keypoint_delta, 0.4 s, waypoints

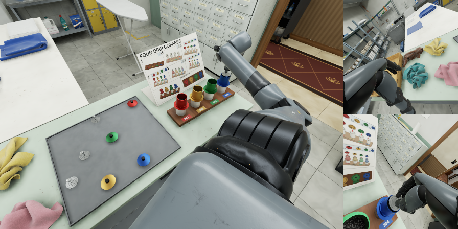R 303 480 721, 1 100 3, 39 -3 92, 3, tips 17 37 123, 24 56 124, 6 57 125, -14 43 56. L -586 295 -209, 1 100 0, 89 0 -46, 96, tips 17 13 122, 29 -106 123, 6 -107 125, -18 -107 121. Base. Head -52 50. Camera 659, 0 77 64, 100 0 0

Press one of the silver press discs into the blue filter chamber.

R500521500501500505497500496t500508498i500497499m500495498r500500500 L500500500 B500500500
